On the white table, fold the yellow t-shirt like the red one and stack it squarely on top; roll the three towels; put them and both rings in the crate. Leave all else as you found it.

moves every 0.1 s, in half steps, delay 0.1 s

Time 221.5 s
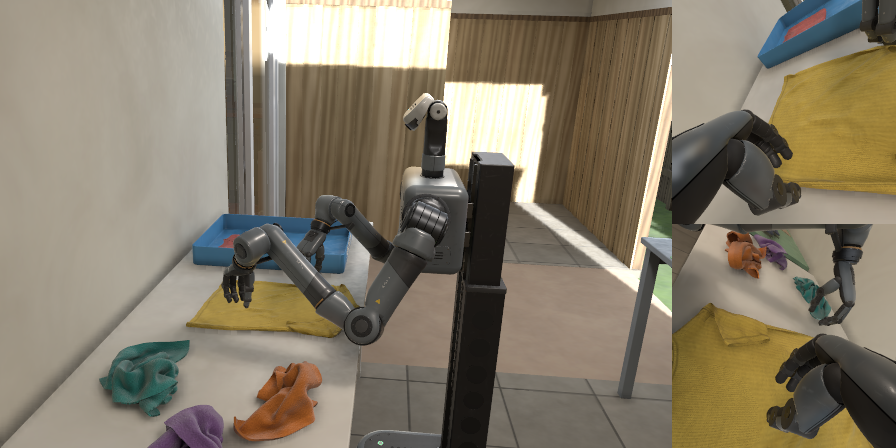C518 R486677671500600501441501420030t517524624i526570625m506570625r485570621e562682720 L438677624501600500551499414030t516476623i526430625m506430624r485430621e521670576

R507520449498476500500e482494520 L459520508500518502500
R508522451498476500500e479494516 L459520508500518502500
R506522451498476500500e482496502 L457520508500516500500
R506522451500476500500e481498492 L459522508500516500500
R508520451500476500500e481498488 L459522508500518502500
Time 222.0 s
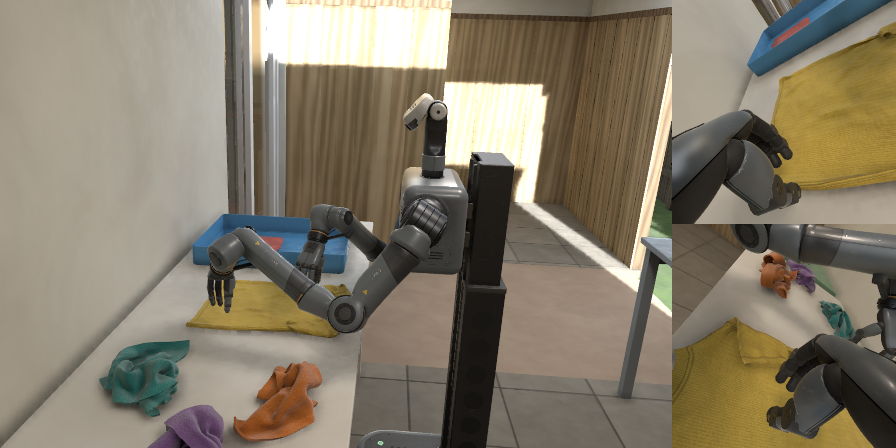C518 R488682658500600500461500408030t517524624i526570625m506570625r485570621e557681722 L426682626500600500536500407030t516476623i526430625m506430624r485430621e511664578

R508520451500474500500 L459520508500518502500
R508520451498474500500 L457518510500518500500
R506520451498476500500 L457520510500518500500
R507522449500476500500e468492497 L457522508500516502500
R506520453500478500500e461486508 L461520508500516502500
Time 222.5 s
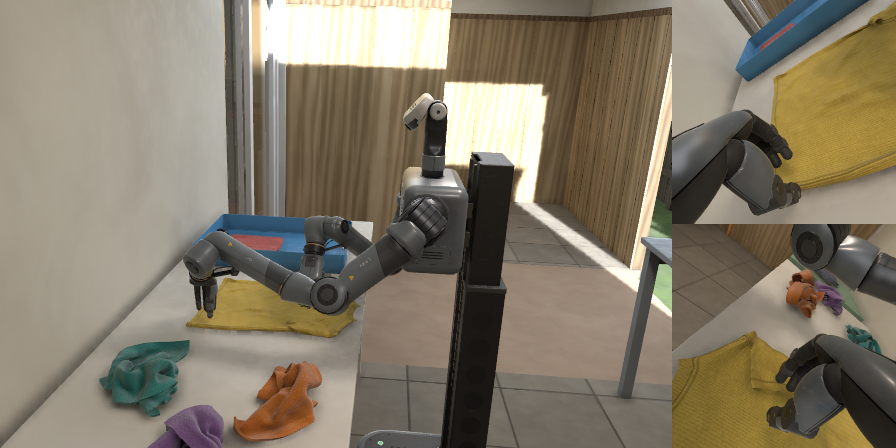C518 R490688644499600500484500401030t517524624i526570625m506570625r485570621e551680719 L414688629501600500519500402030t516476623i526430625m506430624r485430621e500654584

R503512472500486500500e473490508 L476510504
Re490496505 L492502501
L502500500500500500500
L502500500
hold
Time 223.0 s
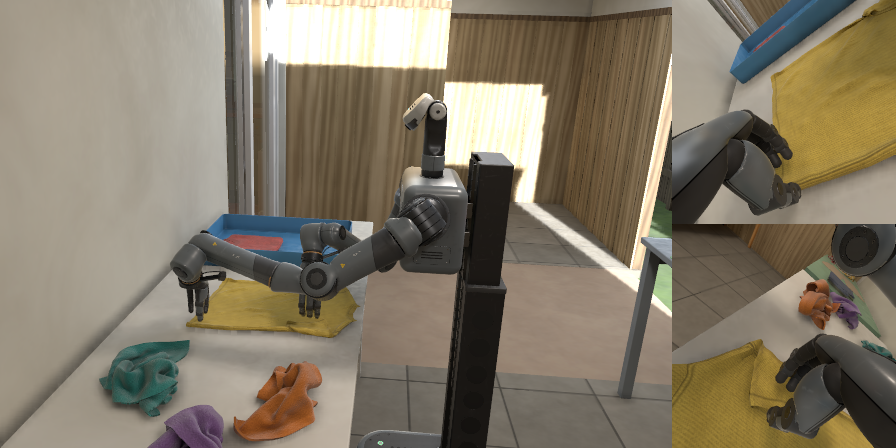C518 R491691638499600500495500400030t517524624i526570625m506570625r485570621e545678720 L409691630500600500512500401030t516476623i526430625m506430624r485430621e495647589

hold
Re479484532
R500498500e454464564
Re442452573
R498498500e444446567
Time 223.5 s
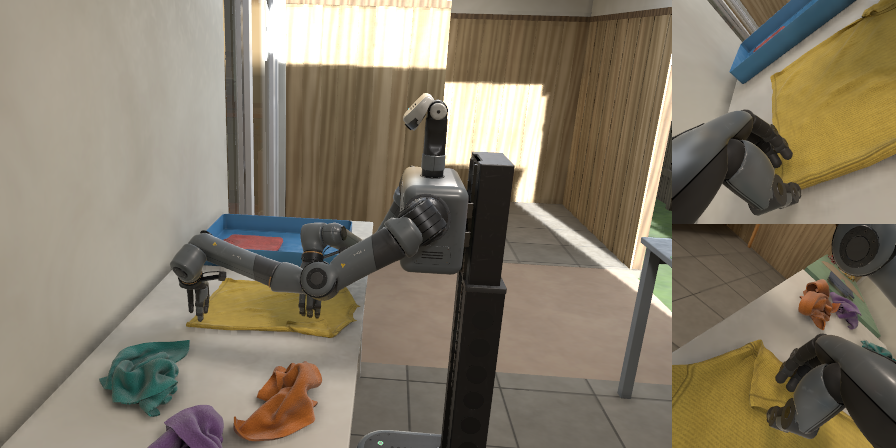C518 R491691638499600501495501400030t517524624i526570625m506570625r485570621e540675727 L409691630500600500512500401030t516476623i526430625m506430624r485430621e495647589

Re445438561
R500498500498500500500e447432557
R500498500e448428549
Re449426541
Re464444525
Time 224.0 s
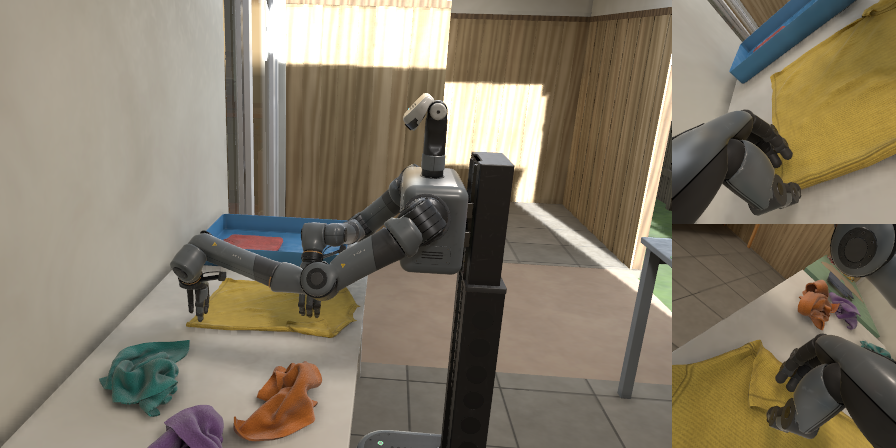C518 R491691638499600500495500400030t517524624i526570625m506570625r485570621e525658742 L409691630500600500512500401030t516476623i526430625m506430624r485430621e495647589

hold
R500500500
hold
hold
R500508500500498500500 L500508500
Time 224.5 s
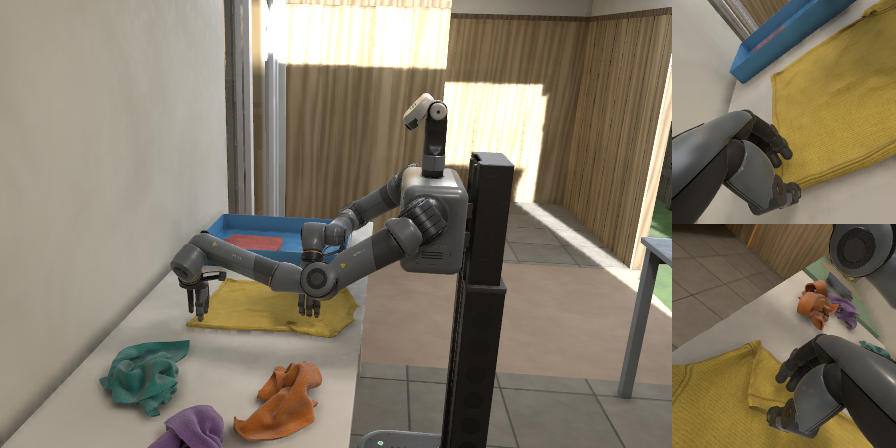C518 R491691638500600500495500400030t517524624i526570625m506570625r485570621e521651746 L409691630500600500512500401030t516476623i526430625m506430624r485430621e495647589

R502518500502496500500 L500518498502500500500
R504522500502494498500 L500522498
R504520500502494500500 L498522498502500502500
R502516500502496500500 L500518500
R500512502 L500512500
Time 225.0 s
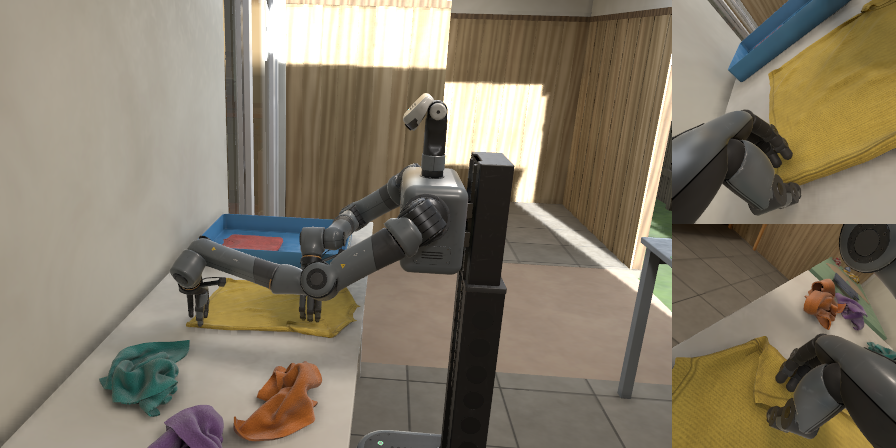C518 R491695638500600501499501400030t517524624i526570625m506570625r485570621e521651745 L409695629500600501512501401030t516476623i526430625m506430624r485430621e495648589

R500508500 L500508500
R500508500 L500508500
R500510500 L500508500
R502508500t500502500i500498500m500498500r500498500 L500508500t501499500r500502500
R502504498t501505499m500498499r501494500 Lt501495500i500502500m500501500r501506500
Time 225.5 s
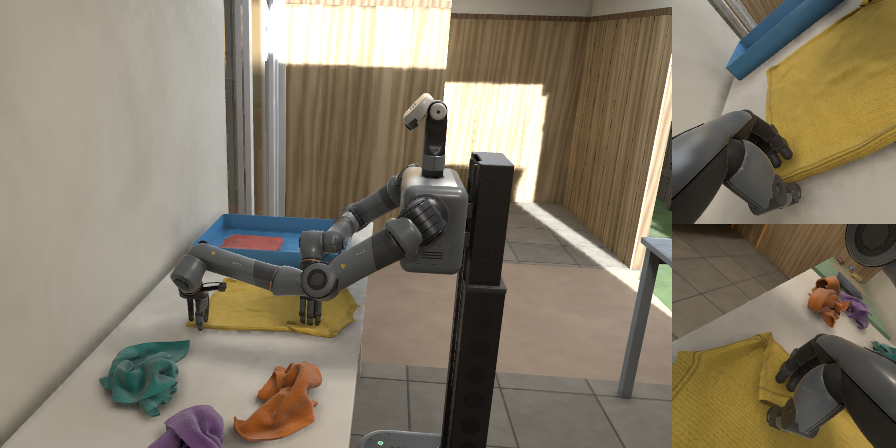C518 R491698638500600502499502400030t517524624i526570625m506570625r485570621e521652745 L409698629500600502512502401030t516476623i526430625m506430624r485430621e495648590

R500502498t500503500i500498500m500498500r500498500 L500504502t500498500m500502500r500502500
R500502496t500503500i500498500m500499500r500495500 L500504504t500496499i500502500m500501500r500504500
R500502496t501512497i499493498m500496499 Lt501488497i499507498m500504499r500503500
R500502496t502525492i499486496m500492498r500496500 L500504502t500498500i500503500m500503500r500502500
R500502496t503530487i499482494m500490497r500497500 L498502504t501492498i500505499r500502500
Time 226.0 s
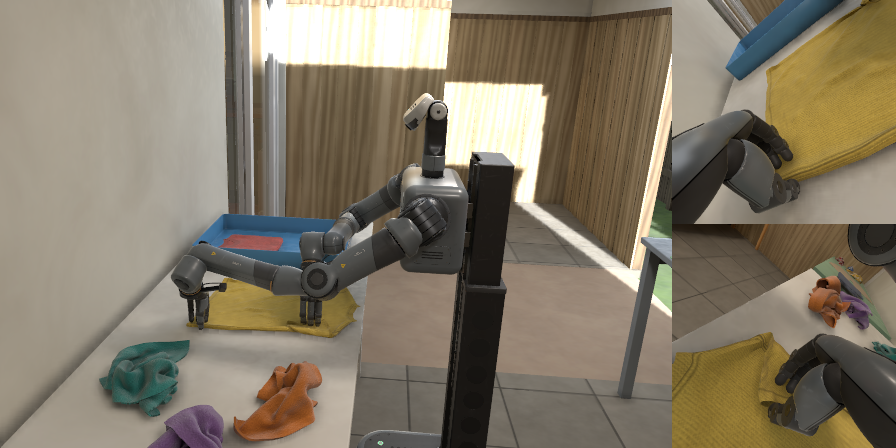C518 R491698637500600502499502400020t517530623i525566624m506567624r486564621e521653744 L409698630499600502512502401020t517470623i525434624m506433624r486435621e495648590

R500500496t503522490m500492497r500497500 L498502504t502482494i499511497m500505499r500502500
R500500496i499489496m500494498r500496500 Lt503471487i499517494m500509497r500503500
R500500496t503512495 L500502504t503477489r500503500
R500500496t503513494i499487496m500494499r500497500 Lt503482491i499513495m500507498r500504500
R500500496t503514493r500498500 L500500504t503482492i499514495
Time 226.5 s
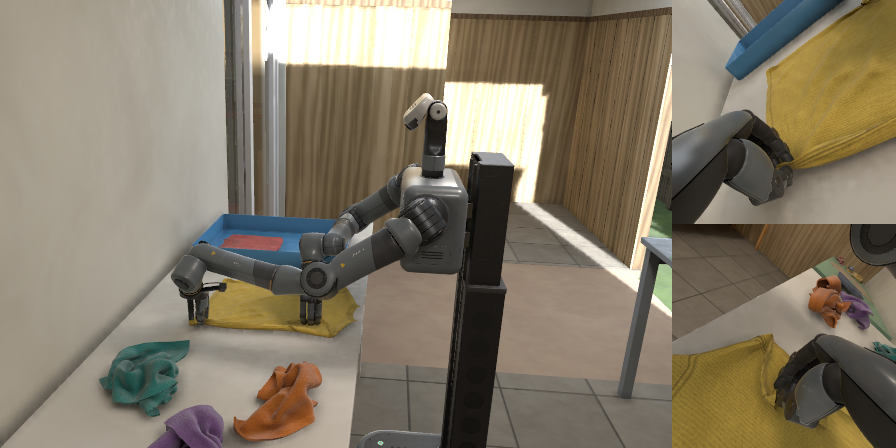C518 R491698636500600502499502400000t517548617i525558622m506559622r486559621e521653743 L408699631499600502512502401000t517455619i525441623m506440622r486439621e495648591

R500500496t503515493i499485495m500493498r500497500 L498500504t503482491i499515495m500506498r500503500
R500500496t503516492i499485494m500493497r500497500 L498502504t503481491i499516494m500507498r500502500
R500500496t503517492m500493497 L500502504t504481491i499517494r500502500
R500500496t504518491i499485493m500492497r500498500 L500502504t504480490m500508497r500502500
R500500496i499484493 L498502504r500502500
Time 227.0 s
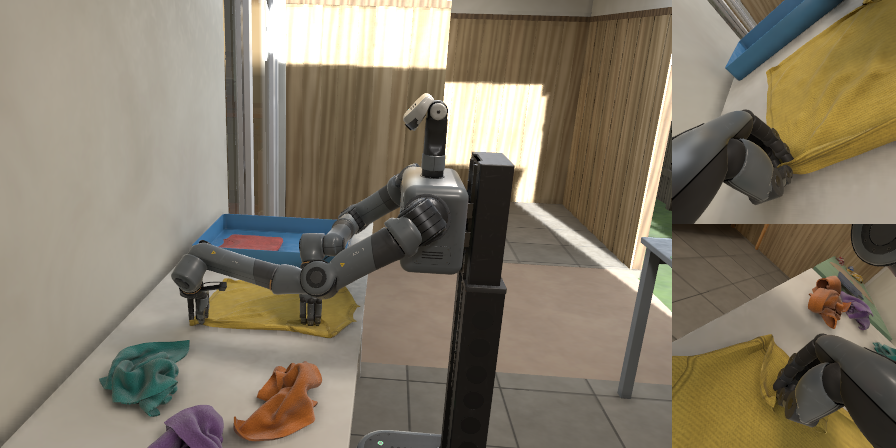C518 R491698635500600502499502400000t517548618i524557623m506557623r487555621e520653742 L408698632499600502512502401000t517455619i525441623m506441623r487443621e495647591

R500500496 Lt504479490i499517493m500508497r500502500
Rt504518491m500491497r500499500 Lt504479489
Ri499483493 Lt504478489i499518493
Lm500509497r500501500
Rt504519490m500491496r500499500
Ri499482493 Lt505478489i498518492m500509496r500501500
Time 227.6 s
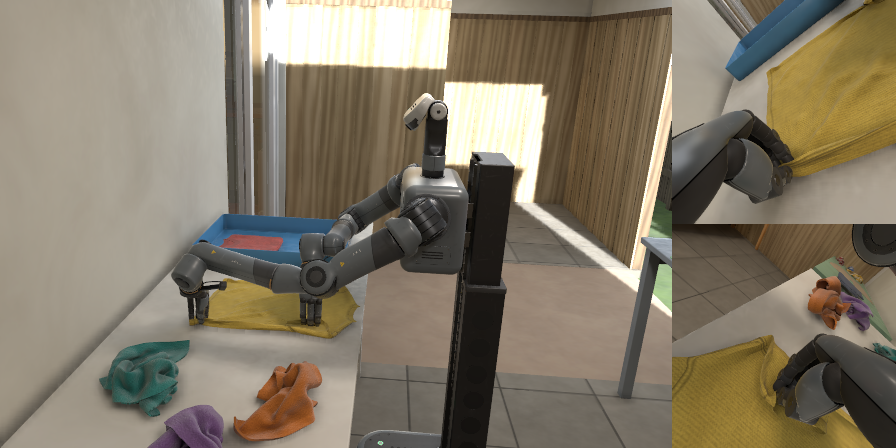C518 R491698634500600502499502400000t517549619i524556624m506557624r487553621e520653742 L408698633499600502512502401000t516455620i524442624m506442624r487446621e494647592

Ri499482492r500499500 Lt505477488i498519492m500509496r500501500
Rt504520489m500490496r500499500
Rr500499500
Lr500501500
Rt504521489r500499500
hold
Ri499482492
R500500502m500490495 L500502500
R500488504i498481492 L500498504
R501476506498500500500m500489495r500499500 L501492506
R501470508 L501486508
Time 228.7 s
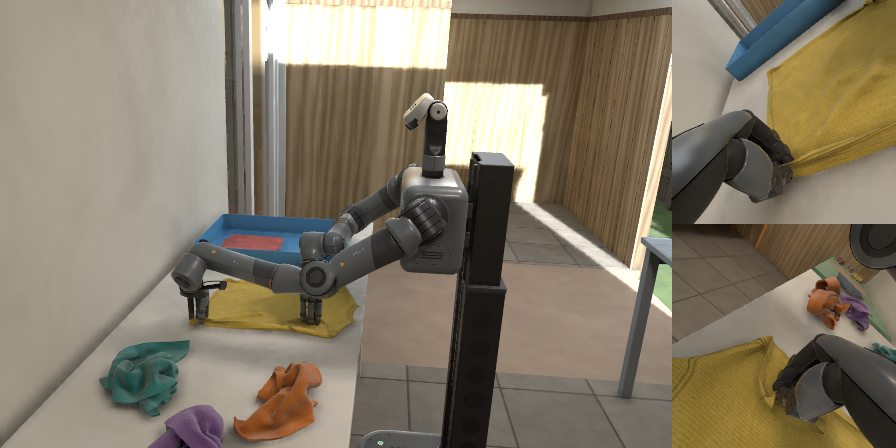C518 R491696635500600502499502400000t517549619i524556625m506556625r487551621e520653742 L408698633499600502512502401000t516455620i524442624m506443624r487448621e494647592

R501470510t504521488i498481491 L501484506
R501470508 L501484506498500500500
R501470508 L501484506
R501472508498500500500 L501484508m500509496
R501474510 L501486508
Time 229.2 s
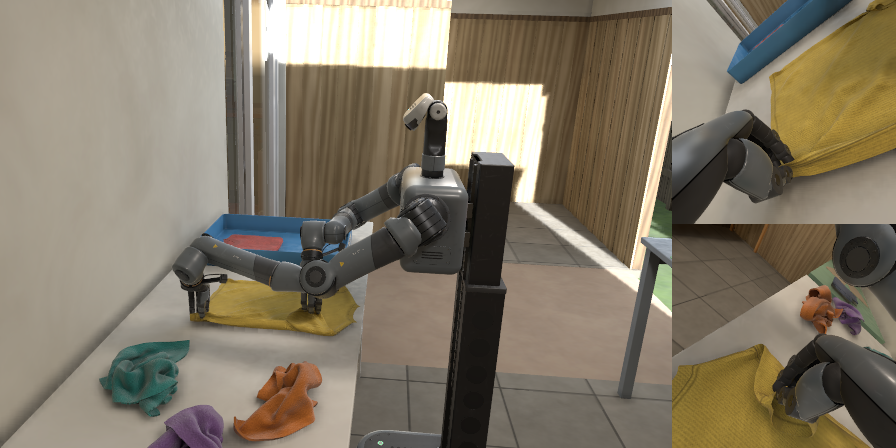C518 R492688637500600501499501400000t517549619i524556625m506556625r487550621e519650745 L408694635500600501512501401000t516455620i524442624m506443624r487448621e494647592

R502482518 L501490512
R502490524 L501494514
R502496528 L501496516
R504498528 L501498516
R502498528 L501498516
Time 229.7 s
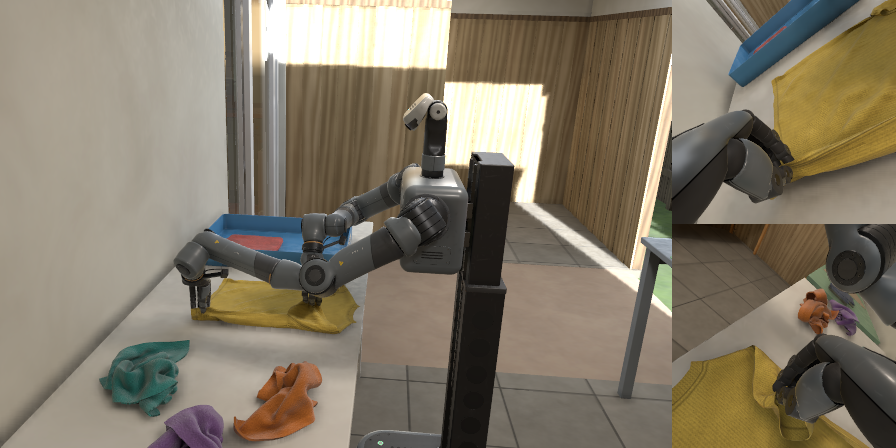C518 R492685643500600500499500400000t517549619i524556625m506556625r487550621e521647749 L409692638499600501512501401000t516455620i524442624m506443624r487448621e494647593

R502496528 L501496516
R502498528 L501496516
R504498528 L501498516
R504498526 L501498516
R502498526 L501498516
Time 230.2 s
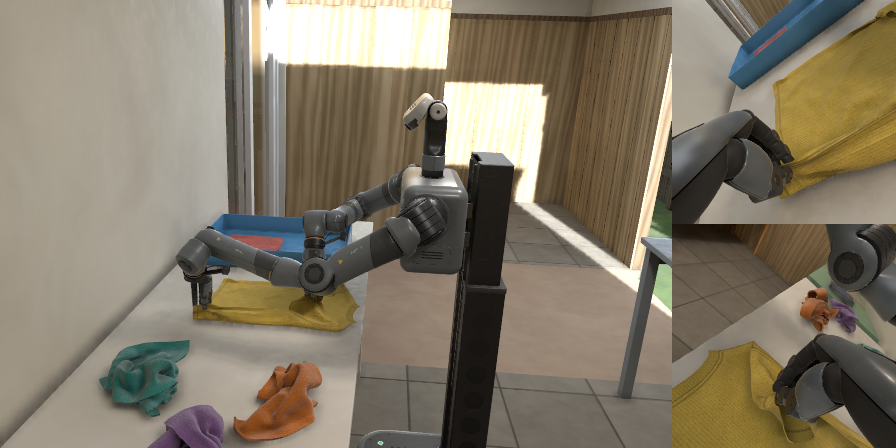C518 R493684650500600500499500400000t517549619i524556625m506556625r487550621e526645756 L409691643500600501512501401000t516455620i524442624m506443624r487448621e494646595

R502508526 L501502516
R502518526 L501506514
R502522526 L501510514
R502522526 L501510514
R502524524 L503510512
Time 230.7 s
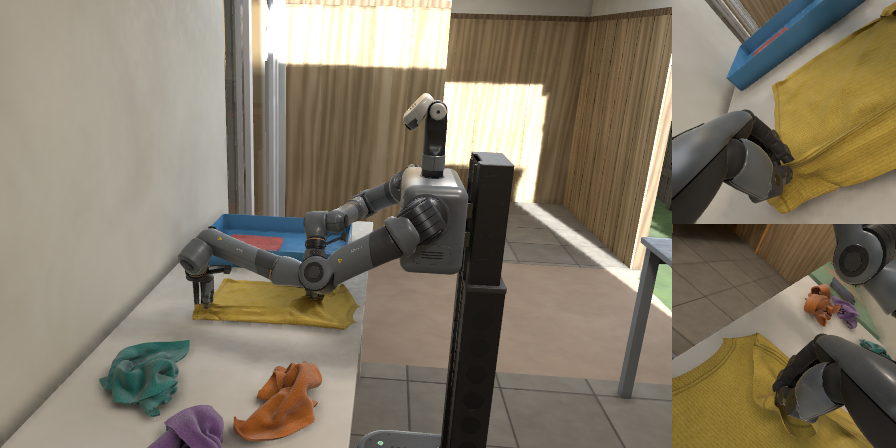C518 R493688657500600500499500400000t517549619i524556625m506556625r487550621e531643761 L409693647500600501512501401000t516455620i524442624m506443624r487448621e494646597

R502524526 L501510512
R502524526 L501512512
R502520524 L501510512
R501514514 L503506508
R500504504
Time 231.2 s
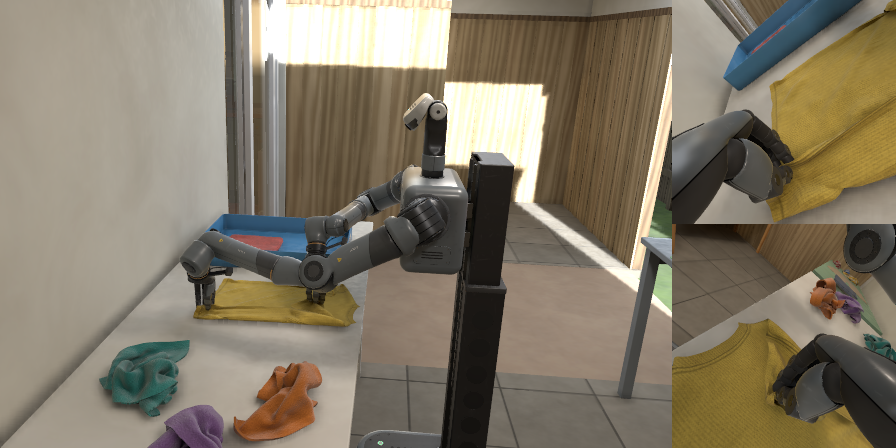C518 R494694664500600500499500400000t517549619i524556625m506556625r487550621e537642765 L410695650500600501512501401000t516455620i524442624m506443624r487448621e494646599

hold
hold
hold
L501500508
R500500502 L501498514
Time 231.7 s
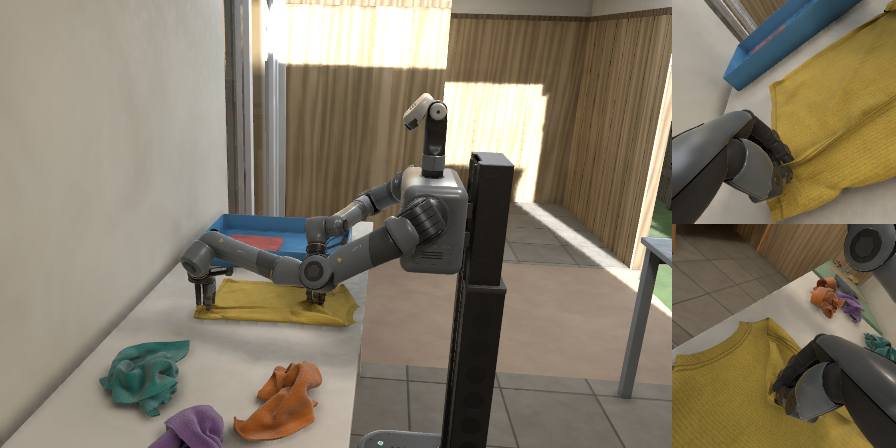C518 R494694664500600500499500400000t517549619i524556625m506556625r487550621e537642765 L410695650500600501512501401000t516455620i524442624m506443624r487448621e494647600

R500502502 L502496518
R500502502 L501496516
R500502502 L501496516
R500502504 L502496518
L502500518
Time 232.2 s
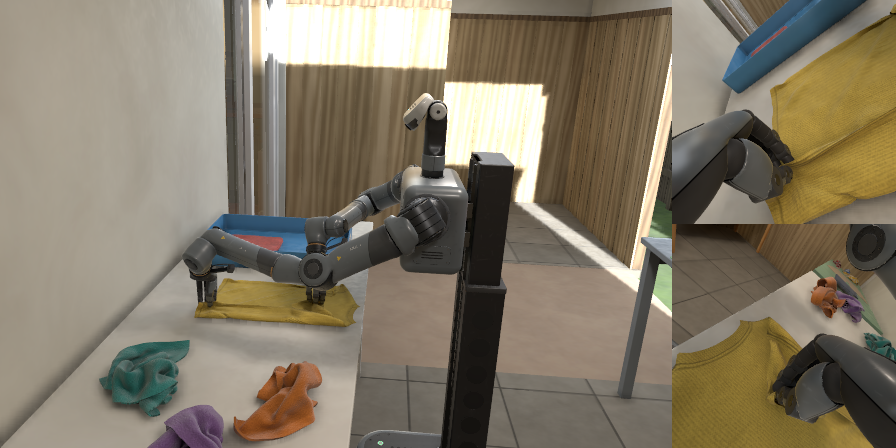C518 R494695664500600500499500400000t517549619i524556625m506556625r487550621e537642765 L410695654500600501512501401000t516455620i524442624m506443624r487448621e494646602

R500502502 L502502518
R502502502 L501504516
R502504502 L501504514
R500504502 L501504514
L501504516
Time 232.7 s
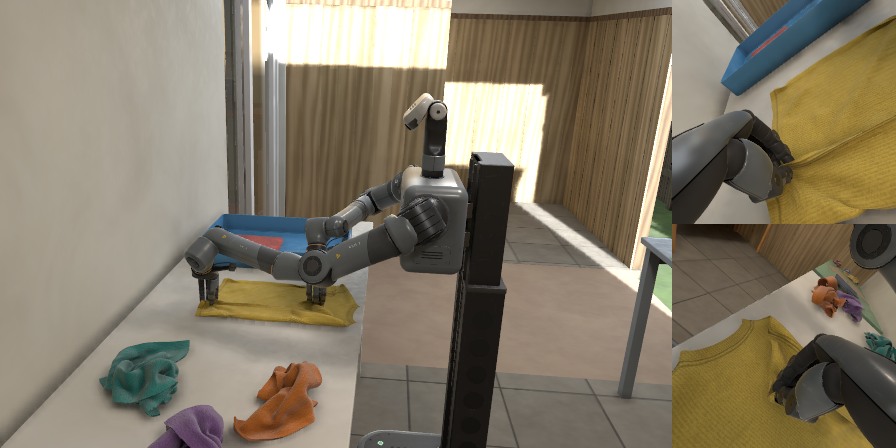C518 R494695665500600500499500400000t517549619i524556625m506556625r487550621e538642765 L410695659500600501512501401000t516455620i524442624m506443624r487448621e493645604

hold
hold
R502500500 L500500500
hold
hold
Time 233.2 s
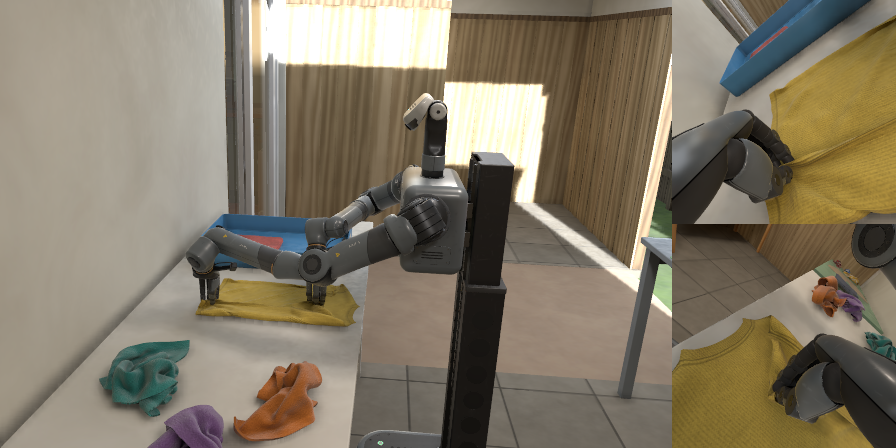C518 R494696665500600500499500400000t517549619i524556625m506556625r487550621e538642765 L411696661500600501512501401000t516455620i524442624m506443624r487448621e493645606

hold
R500500504t504519490i499482492m500490495 L500500504t504479490i499518492
R501502508t502507497i499490495m500495497r500503500 L501500508500502500500t503492497i499510496m500504498r500496500
R501502510t500490503i500501499m500502499r499508500 L501500510498504500500t501506502i500501499m500499500r499493500
R501500510t500486504i500502500m500502500 L501500512t501512503i500497500m500497500r499492500
R501500510t500479504i501507500m500507500r499508499 L501500512500504498500t501516503i501494500m500494500r499492500
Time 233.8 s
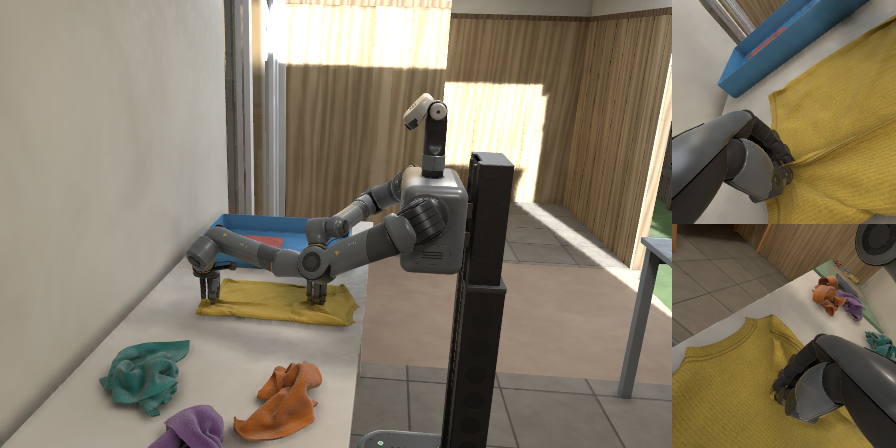C518 R494696667500600500499500400000t517545621i524556624m506558624r487555621e539642766 L411696662500600500510500401000t516457621i524442624m506442624r487443621e493643607

R501502510t500488502i500504500m500504500r500504500 L501500512t500512503i500495501m500496501r500497500
R501502512t500492501i501506500m500505500r499506500 L501500514500502500500t500507501i500496500m500496500r500496500
R501500516t500498500i500503500 L503500514500502500500i500497500m500497500r500497500
R502500518t500498500i500504500m500503500r500505500 L501498516m500497500r500496500
R502500518m500502500 L502500518500502502500i500498500
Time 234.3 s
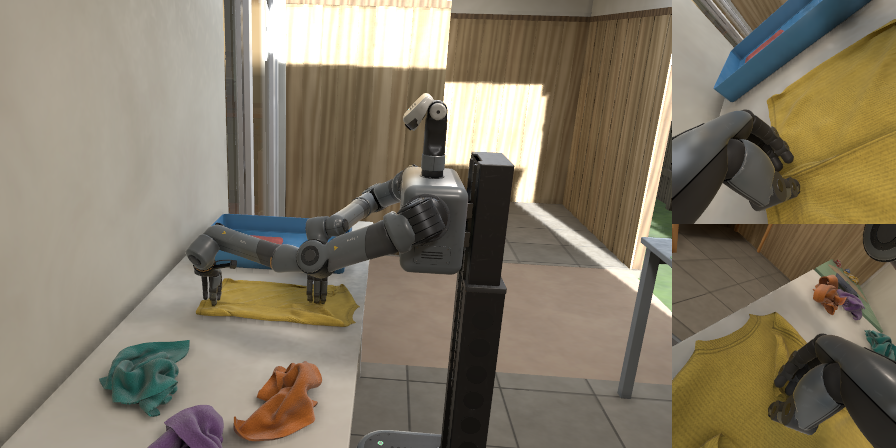C518 R494696670500600500499500400018t517529624i525564624m506564624r486564621e541640768 L411696666500600500508500400020t517472624i525435624m506436624r486436621e492641610

R502500518t500497500i500503500m500503500r500503500 L502500518t500502500i500498500m500498500r500497500
R502500518t500497500m500503500r500502500 L502500518500502500500i500498500m500498500
R502500518t500497500i500503500m500503500r500503500 L502500518t500503500i500497500m500497500r500498500
R504500518t500497500m500503500 L502500518500502500500r500498500
R504498518i500503500r500503500 L502500518t500503500i500497500m500497500r500498500
